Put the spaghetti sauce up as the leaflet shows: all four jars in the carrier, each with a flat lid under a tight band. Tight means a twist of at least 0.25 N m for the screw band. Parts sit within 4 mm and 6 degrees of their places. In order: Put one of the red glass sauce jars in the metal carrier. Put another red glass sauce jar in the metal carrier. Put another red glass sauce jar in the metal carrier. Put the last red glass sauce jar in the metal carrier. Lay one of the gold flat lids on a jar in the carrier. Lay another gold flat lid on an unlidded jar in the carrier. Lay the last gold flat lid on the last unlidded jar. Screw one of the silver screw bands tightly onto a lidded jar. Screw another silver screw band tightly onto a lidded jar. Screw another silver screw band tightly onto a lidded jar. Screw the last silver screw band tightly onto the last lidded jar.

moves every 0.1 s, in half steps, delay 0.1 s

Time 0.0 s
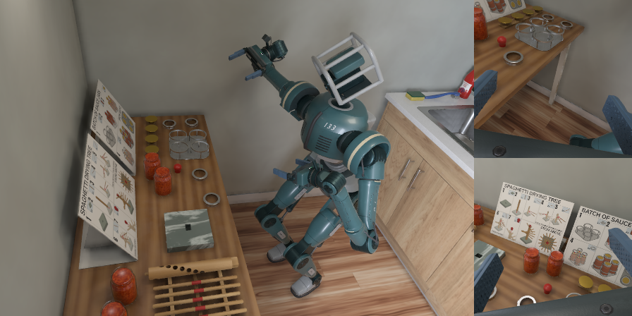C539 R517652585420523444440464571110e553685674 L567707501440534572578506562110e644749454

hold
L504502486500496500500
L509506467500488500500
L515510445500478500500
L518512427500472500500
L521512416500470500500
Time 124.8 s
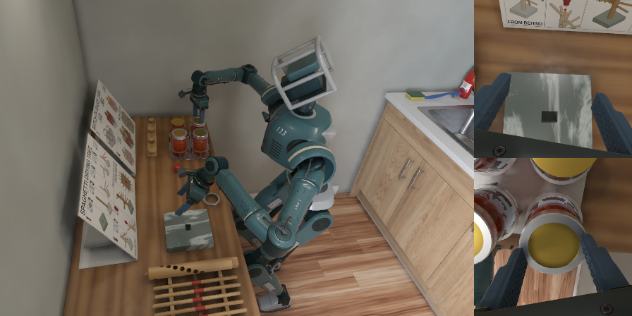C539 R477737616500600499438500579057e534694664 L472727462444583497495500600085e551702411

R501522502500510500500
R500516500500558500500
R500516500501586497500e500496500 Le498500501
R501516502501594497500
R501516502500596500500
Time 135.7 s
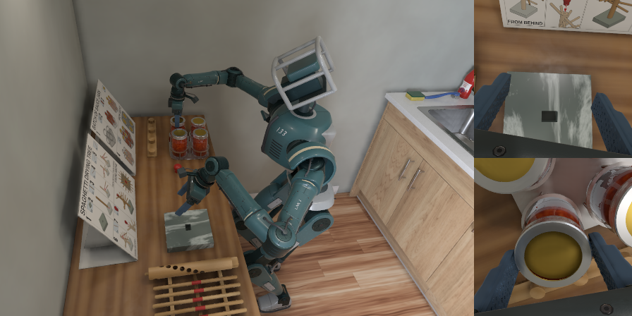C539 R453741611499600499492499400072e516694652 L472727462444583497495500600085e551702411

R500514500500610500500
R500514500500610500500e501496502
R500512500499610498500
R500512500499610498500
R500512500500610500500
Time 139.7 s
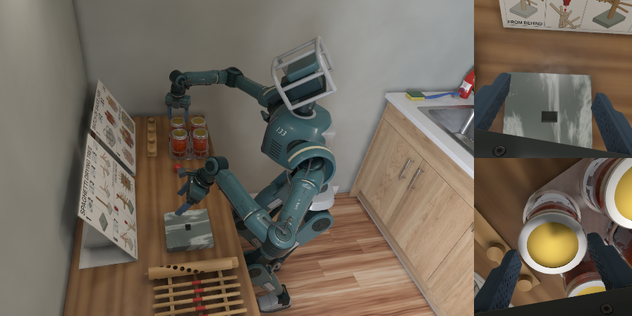C539 R453737611499600499600501505060e515694652 L472727462444583497495500600085e551702411

R500500500500392500500
R500500500500390500500e501492502
R500500500500390500500
R500500500500392500500
R500500500500392500500
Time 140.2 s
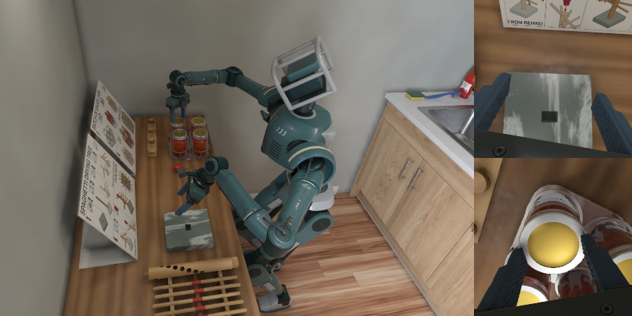C539 R453737611500600499548501588057e515693652 L472727462444583497495500600085e551702411

R500500500500392500500
R500500500500392500500
R500500500500392500500
R500502500500398500500
R500514500500436500500
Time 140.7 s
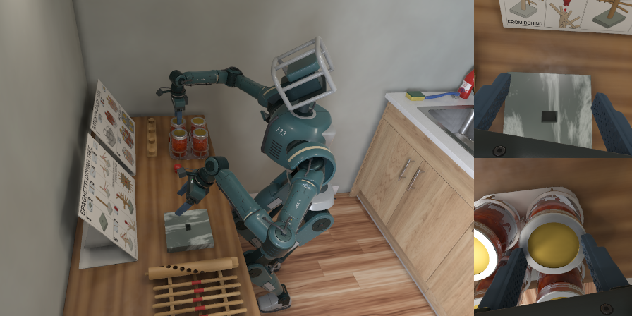C539 R453737611500600499452501588057e515694652 L472727462444583497495500600085e551702411

R500524500500484500500
R501518502500536500500
R499516503502576499500
R501516502501590497500e500500500
R501516502502594499500e500500500
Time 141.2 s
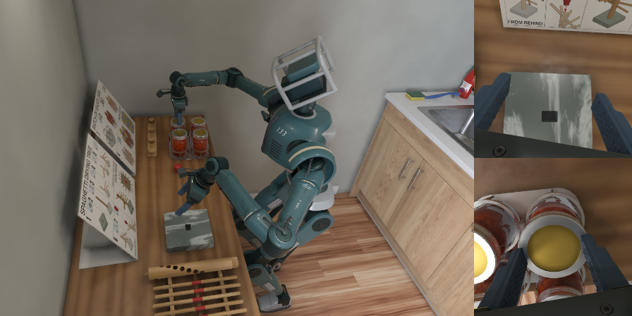C539 R453739611499600499485501599057e515694652 L472727462444583497495500600085e551701411

R501516502502596499500e500502500
R501516502500594500500e501500502
R501516502499594498500e500504500
R501514502501596497500e500504500
R501514502501596497500
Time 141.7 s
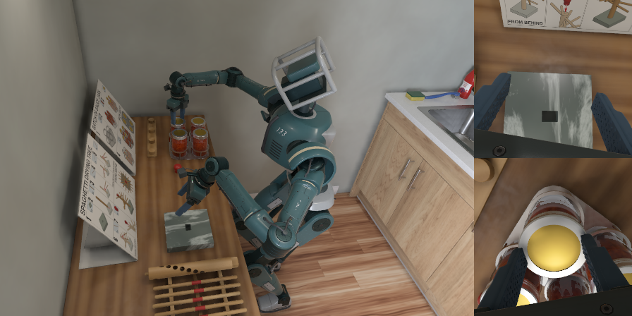C539 R453739611499600499566501575057e515694652 L472727462444583497495500600085e551702411

R503514501500594500500
R502514499500594500500
R502514499499590498500
R502520499499570498500
R502528499500550500500
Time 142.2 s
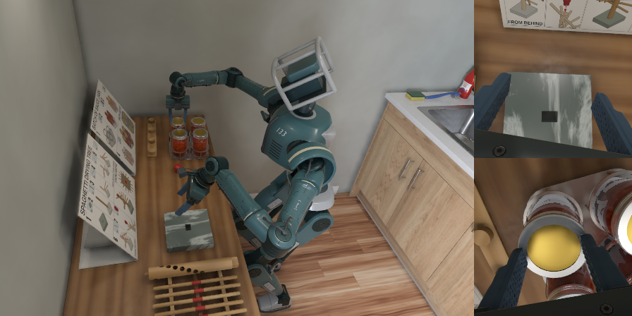C539 R453739611499600499600501505057e516694652 L472727462444583497495500600085e551702411

R502534499502542499500
R500538500501542497500
R502540499499550498500
R502540499500560500500
R499540498500566500500
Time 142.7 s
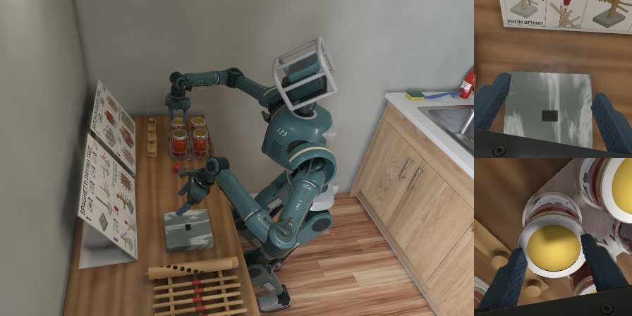C539 R453739611499600499593500462057e516695652 L472727462444583497495500600085e551702411

R499540498501564497500
R501540497501542497500
hold
hold
hold
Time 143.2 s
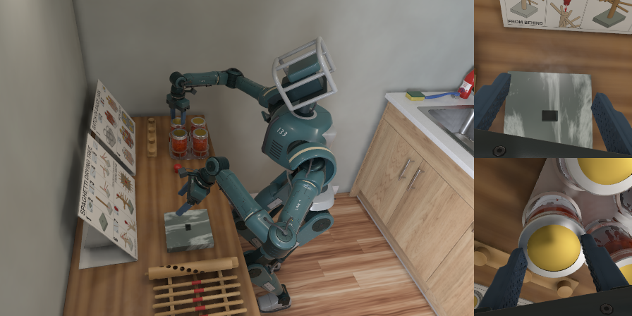C539 R453739611499600499578500437057e515695651 L472727462444583497495500600085e551702411

R502512499
R498486501502500499500
R483468514503484505500
R468456528503464512505e501478502
R462470534506446515500
R461484536510434517507
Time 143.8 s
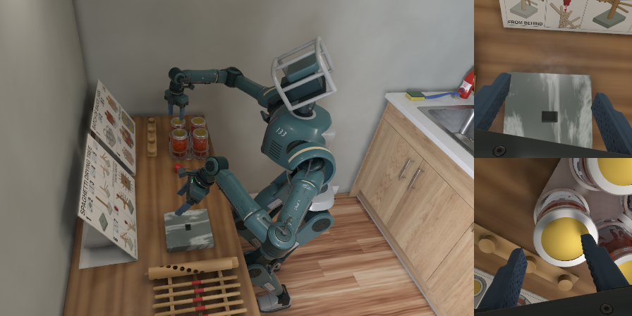C539 R448732615494600500588505453062e515692651 L472727462444583497495500600085e551701411

R461492536514428517500
R458490538518426520505
R452492541522426518500
R448494546526426517505
R446494550530428515500
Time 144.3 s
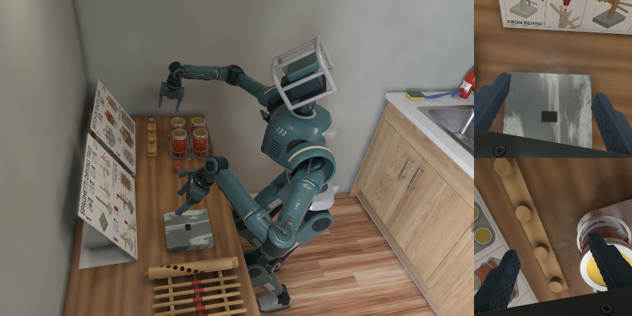C539 R438730625477597506597522513071e517692653 L472727462444583497495500600085e551702411

R443494554531428514505
R441492555535428512500
R443494554538432513503
R452494544534444511500
R462496534529456506500
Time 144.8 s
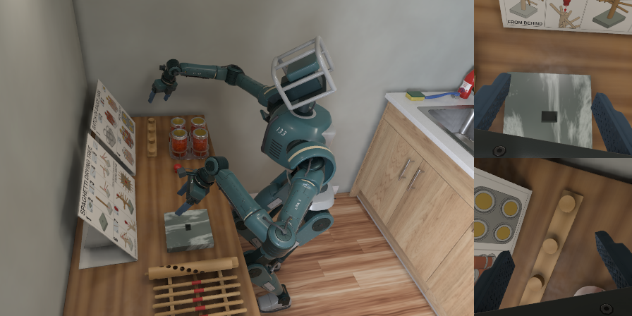C539 R421728640456589513559517579084e516692652 L472727462444583497495500600085e551702411

R478496517516474504500
R492498507
hold
hold
hold
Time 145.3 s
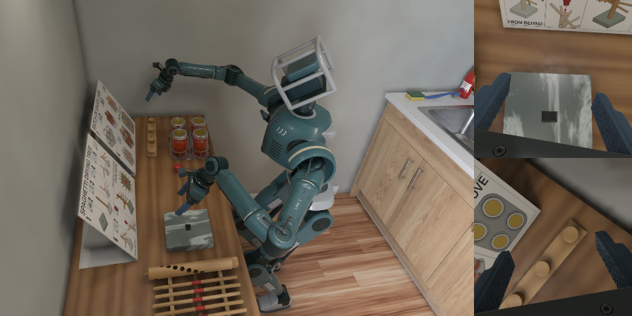C539 R417727643452586515545510589084e516692652 L472727462444583497495500600085e551702411

hold
hold
hold
hold
hold
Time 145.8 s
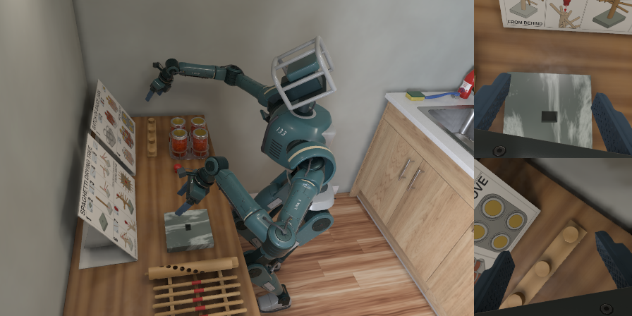C539 R417728643452586515545510589084e516692652 L472727462444583497495500600085e551702411

hold
hold
hold
hold
hold
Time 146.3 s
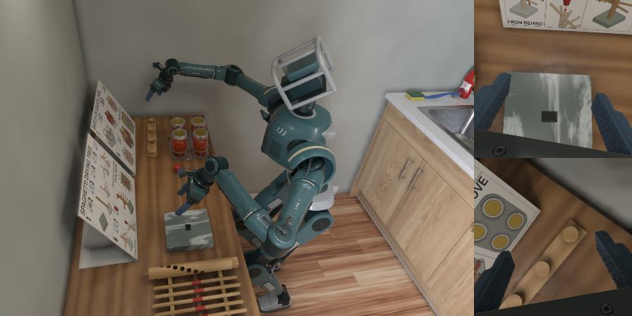C539 R417728643452586515545510589084e516692652 L472727462444583497495500600085e551702411

done
